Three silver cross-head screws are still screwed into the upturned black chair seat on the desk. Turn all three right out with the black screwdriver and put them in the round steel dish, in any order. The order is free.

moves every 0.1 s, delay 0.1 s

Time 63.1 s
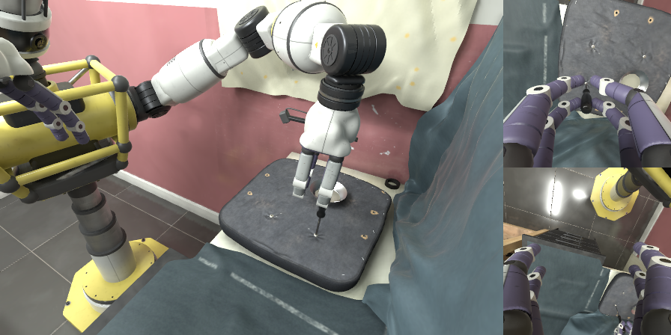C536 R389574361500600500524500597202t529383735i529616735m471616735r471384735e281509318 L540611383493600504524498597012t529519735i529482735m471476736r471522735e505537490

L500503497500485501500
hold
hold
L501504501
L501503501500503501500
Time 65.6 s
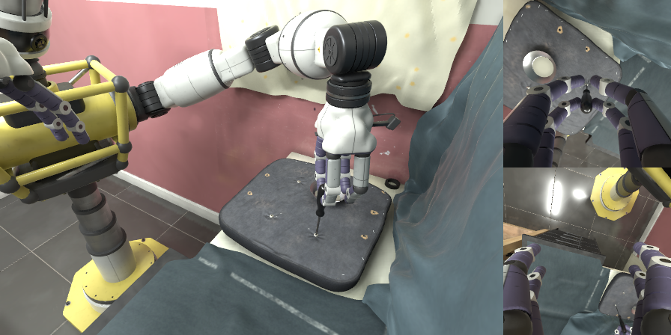C536 R390574361500600500524500597202t529383735i529616735m471616735r471384735e281509318 L553611381508600498490499401012t529519735i529482735m471476736r471522735e513551493

L496500490499546499500e504507499
L494501491499546499500e504508499
L493500492500546500500e503509497
L492499493500546500500e502507497
L491500495500547500500e502507497
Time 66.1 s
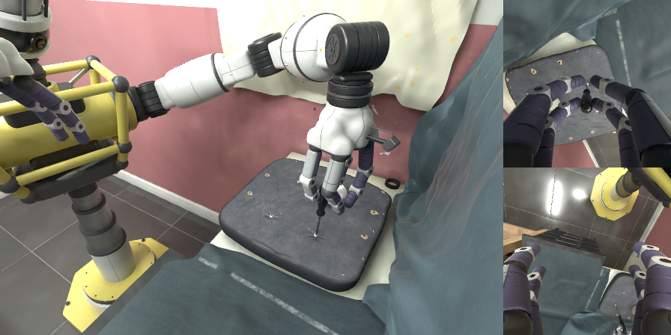C536 R390574361500600500524500597202t529383735i529616735m471616735r471384735e281509318 L550611376503600493417499445012t529519735i529482735m471476736r471522735e515555492

L490500497500548500500e502507497
L489501499500547500500e502506498
L489501501500548500500
L490500503500548500500
L491500504501547501500
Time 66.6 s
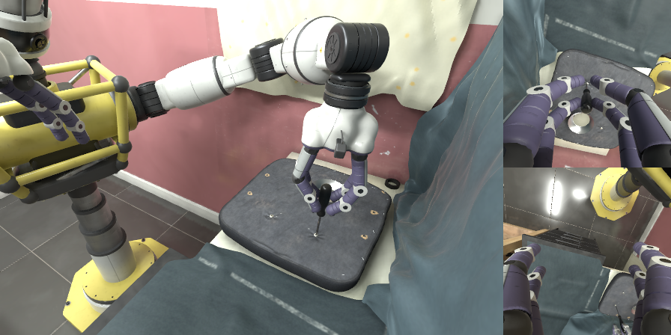C536 R389574361500600500524500597202t529383735i529616735m471616735r471384735e281509318 L544611375497600492406499534012t529519735i529482735m471476736r471522735e516559491

L492501504501541501500
L494503504501532500500e500502497
L498503502501509500500
L502504498500485500500
L506504495500466500500
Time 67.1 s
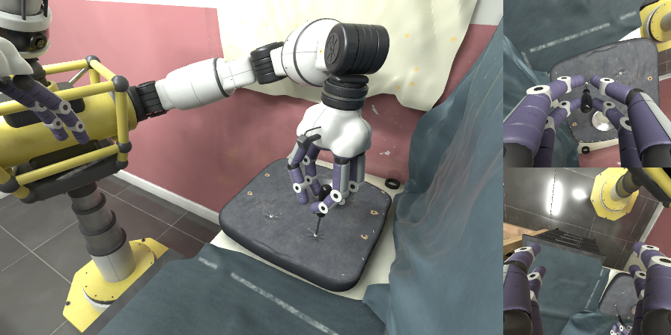C536 R389574361500600500524500597202t529383735i529616735m471616735r471384735e281508318 L542611376494600495429499571012t529519735i529482735m471476735r471522735e517561490

L509504494500455501500
L511504495500451501500e498494503
L512504498499449500500
L511504500499450500500
L512504502499452500500
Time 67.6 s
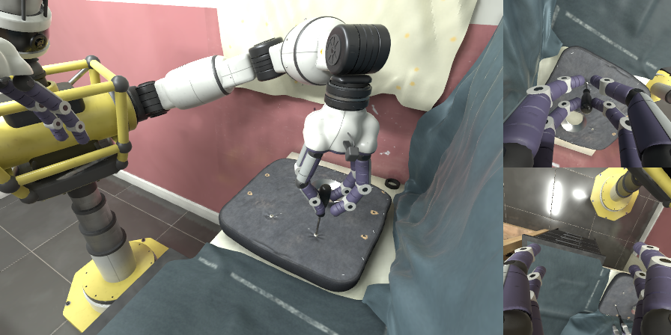C536 R389574361500600500524500597202t529383735i529616735m471616735r471384735e281509318 L547611375500600493400499490012t529519735i529482735m471476736r471522735e516558490

L512504503499451500500e499494507
L510504505499452500500e498492509
L509504507499453499500
L508504508499452499500
L506504510499452499500
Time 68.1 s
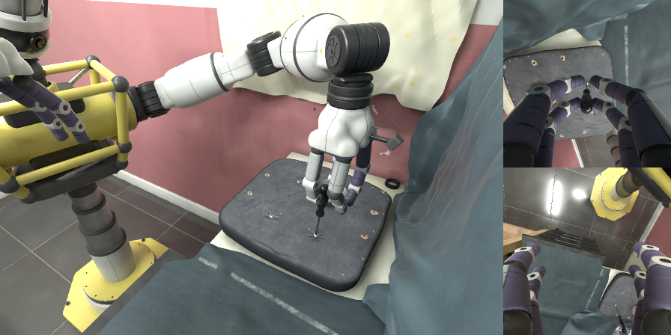C536 R389574361500600500524500597202t529383735i529616735m471616735r471384735e281509318 L552611378506600495447499415012t529519735i529482735m471476735r471522735e514554492

L505504510500453499500
L503504511500452499500e497491504
L501504510500453499500e496490504
L498504511500452499500e496491503
L497504510500453499500e497493501
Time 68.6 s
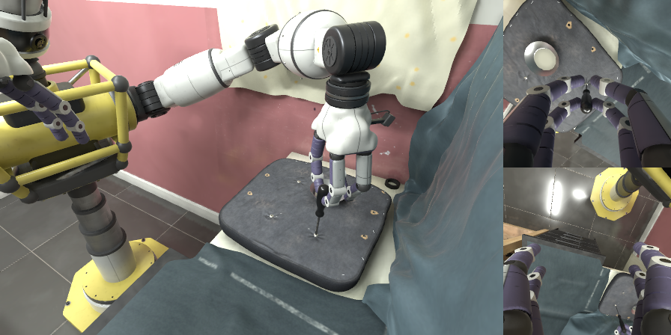C536 R389574361500600500524500597202t529383735i529616735m471616735r471384735e281509318 L553611383508600501532498405012t529519735i529482735m471476735r471522735e512549494

L496504509501452500500e496493499
L494504508501453500500
L493504507501452499500
L491504506501451499500
L491504504501453500500e495492497
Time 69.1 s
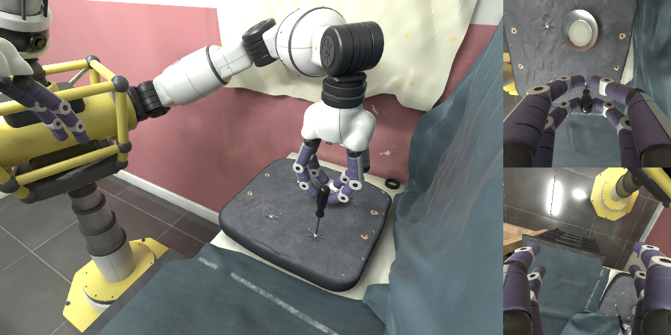C536 R389574361500600500524500597202t529383735i529616735m471616735r471384735e281509318 L549611388504600507594498467012t529519735i529482735m471476735r471522735e511545493

L490504501501453500500
L490504499501452500500
L490504498501451500500
L492504496501450500500e494493495
L492504494501451501500e494492494
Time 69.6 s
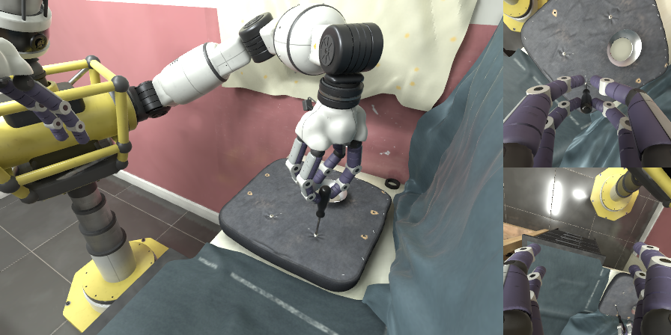C536 R389574361500600500524500597202t529383735i529616735m471616735r471384735e281509318 L543611387498600507589498546012t529519735i529482735m471476735r471522735e509542493

L493504493501451501500e495493494
L495504492501451501500e495493495
L496504491501454501500
L498504492500463501500
L500504495500474501500
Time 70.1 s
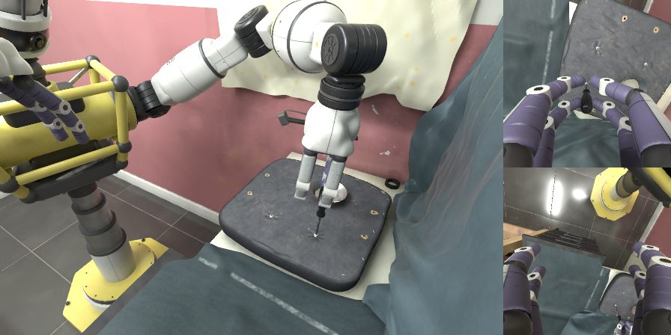C536 R389574361500600500524500597202t529383735i529616735m471616735r471384735e281508318 L540611382493600503521498598012t529519735i529482735m471476735r471522735e505537490

L500504498500488501500
hold
hold
hold
L501501503501511501500
L501499506501524500500
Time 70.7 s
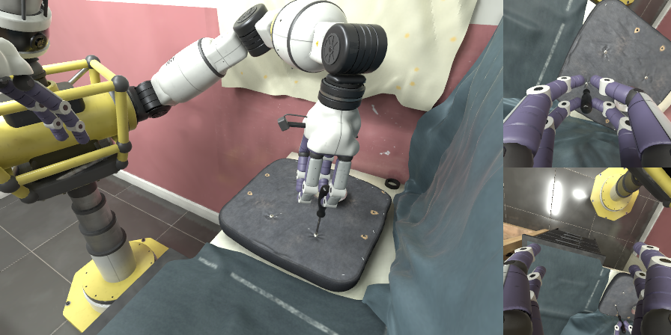C536 R389574361500600500524500597202t529383735i529616735m471616735r471384735e281509318 L540611382493600502508499600012t529519735i529482735m471476736r471522735e505537490

L503499508500536500500
L504499510500544500500
L507500509501548500500e503506501
L508500508501550500500e503505500
L509500506501549500500e504507500
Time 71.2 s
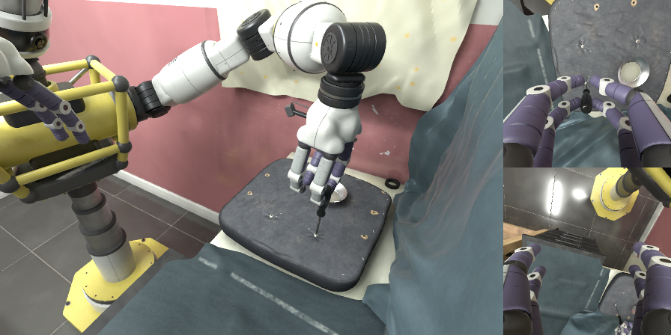C536 R390574361500600500524500597202t529383735i529616735m471616735r471384735e281509318 L542611386495600506569499573012t529519735i529482735m471476736r471522735e507540492

L510500505501546500500e504507501
L510501503501546499500e504507501
L510500500500546499500e503505502
L510500499500546499500
L510500497500546499500
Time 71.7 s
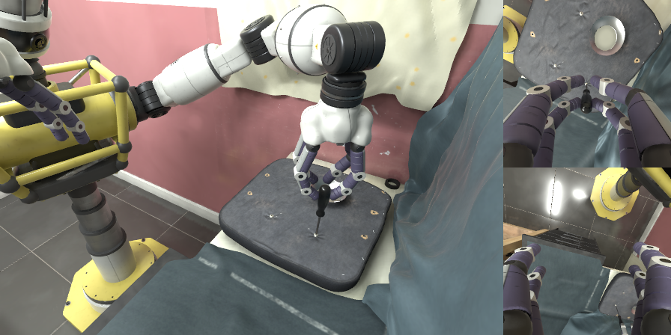C536 R389574361500600500524500597202t529383735i529616735m471616735r471384735e281509318 L547611388502600508599499489012t529519735i529482735m471476736r471522735e510544493

L509500495500546499500
L509500493500547499500
L507500492500546499500e503505501
L506500491500546499500e502504501
L504500490500547499500e503506502
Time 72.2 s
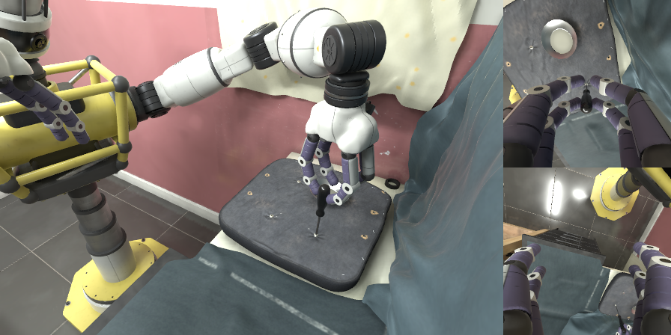C536 R390574361500600500524500597202t529383735i529616735m471616735r471384735e281509318 L553611384508600503546499411012t529519735i529482735m471476736r471522735e512549493

L503501490500547500500e504509501
L501501490499546500500e504508502
L498500490499545500500e503507503
L496499490499546499500
L495500491500546499500
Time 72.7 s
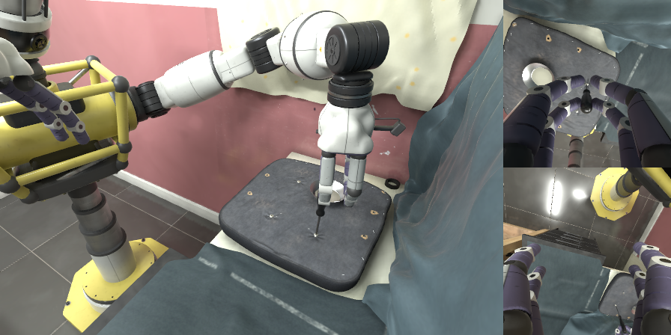C536 R390574361500600500524500597202t529383735i529616735m471616735r471384735e281509318 L553611379507600496467499406012t529519735i529482735m471476736r471522735e514552493

L493501492500546500500
L492500493500546500500
L491500495500547500500e502507498
L490500496500547500500e501504498
L489500498500547500500e501505497
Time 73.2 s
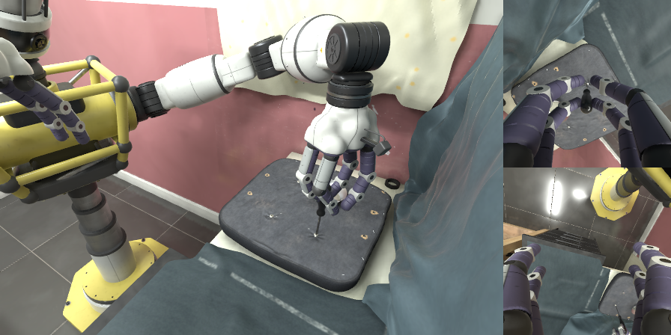C536 R390574361500600500524500597202t529383735i529616735m471616735r471384735e281509318 L548610375501600492403499475012t529519735i529482735m471476736r471522735e516557491

L489501500500547500500e502507496
L489500502500549501500e502508495
L490499504500548501500e501505496
L492501505500542500500
L494503505501534500500
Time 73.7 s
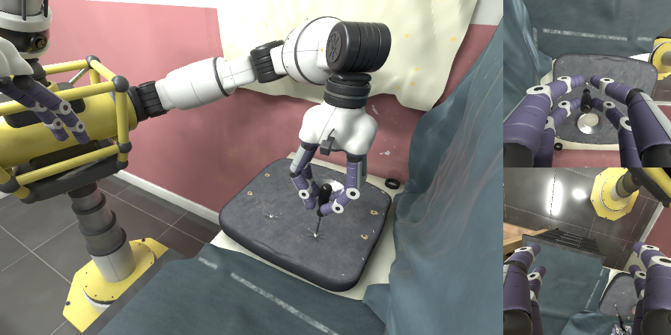C536 R389574361500600500524500597202t529383735i529616735m471616735r471384735e281509318 L542610376494600494421499561012t529519735i529482735m471476736r471522735e517561490

L498503502501515500500
L501504498501490500500
L505504496501469500500
L509504495500457501500e499495503
L511504495499450501500
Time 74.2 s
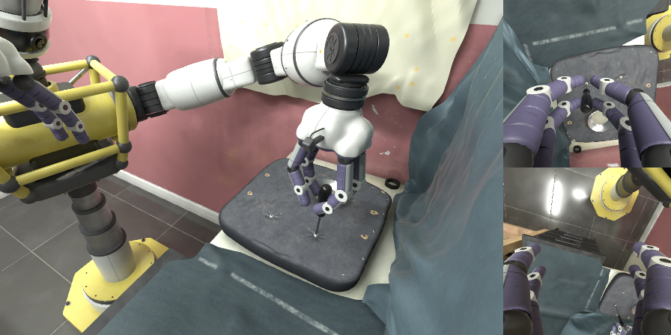C536 R389574361500600500524500597202t529383735i529616735m471616735r471384735e281509318 L543611376495600495417499556012t529519735i529482735m471476735r471522735e516560489

L512504497499449500500
L512504499499450500500
L511504501499451500500e499494508
L511504503499452500500e499493507
L511504505499451499500e499493508
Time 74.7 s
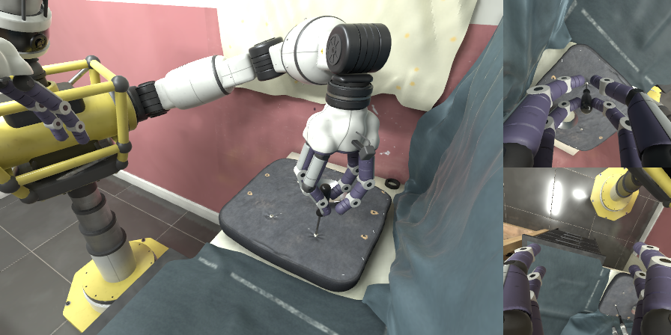C536 R389574361500600500524500597202t529383735i529616735m471616735r471384735e281509318 L548611375500600493403499476012t529519735i529482735m471476736r471522735e515557490

L510504507499451499500e499493508
L508504508499453499500e499494508
L507504509499452499500e499493507
L505504510499452499500e499494506
L503504511500452499500e497492504
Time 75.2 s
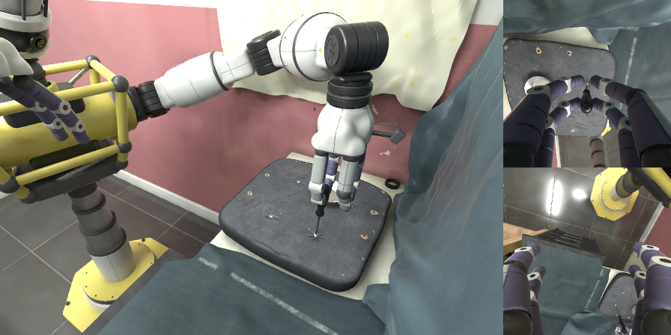C536 R389574361500600500524500597202t529383735i529616735m471616735r471384735e281509318 L553611378507600496459499409012t529519735i529482735m471476736r471522735e514553492

L501504511500452500500
L499504510500452499500
L498504511500451499500
L496504510501452499500e496492500
L494504508501452500500e495491498
